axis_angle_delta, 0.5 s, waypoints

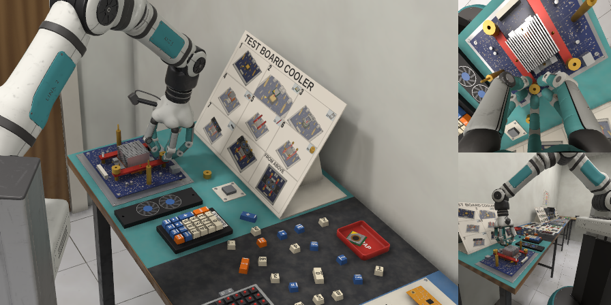R 575 -243 58, -5 20 -98, 54 -82 -20, 26, tips 0 -21 146, 20 -7 146, 13 17 147, -13 18 146, -20 -6 147. Base. Camera -953 -409 1085, 83 1 -56, 3 -100 4

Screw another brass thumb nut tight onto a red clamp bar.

position: 0.1 0.0 0.0; rotation: 0.05 -0.20 0.98 60.7; gripper: 2.6; thumb: 0.0 0.0 0.0; index: 0.0 0.0 0.0; middle: 0.0 0.0 0.0; ring: 0.0 0.0 0.0; little: 0.0 0.0 0.0
base: 0.0 0.0 0.0
